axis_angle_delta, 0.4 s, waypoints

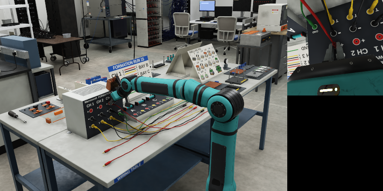R 750 -100 175, 73 -11 -67, 15 99 0, 10. Camera -305 1071 795, 54 -77 -35, -83 -56 -5

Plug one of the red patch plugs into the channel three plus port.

position: 0.3 0.0 0.0; rotation: -0.06 -0.98 0.21 0.7; gripper: 0.0
